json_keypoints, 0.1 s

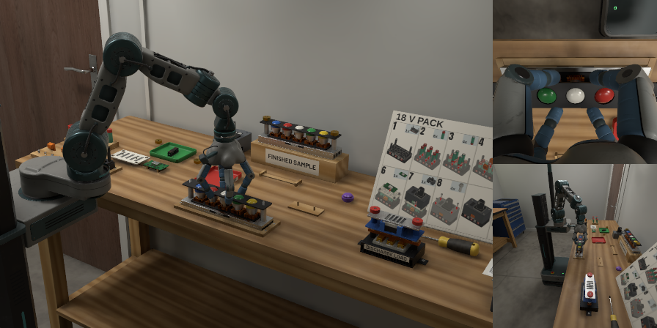R 319 -437 77, 0 0 -100, 71 70 0, 65, tips 0 -43 157, 42 0 157, 0 42 157, -42 0 157. Base. Camera -1007 -1400 875, 76 51 -40, 56 -83 0
{"arm": {"points": [319.1, -437.1, 196.8, 288.9, -467.1, 76.8, 349.6, -407.3, 76.8], "thumb": [0.0, -42.6, 156.7], "index": [42.4, 0.0, 156.8], "middle": [0.0, 41.7, 156.9], "ring": [-41.7, 0.0, 156.8]}, "base": [0.0, 0.0, 0.000]}

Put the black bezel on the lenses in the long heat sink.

{"arm": {"points": [319.1, -437.2, 194.3, 291.8, -464.4, 74.3, 346.6, -410.4, 74.3], "thumb": [0.0, -41.6, 156.2], "index": [40.4, 0.0, 156.3], "middle": [0.0, 39.7, 156.4], "ring": [-39.7, 0.0, 156.3]}}
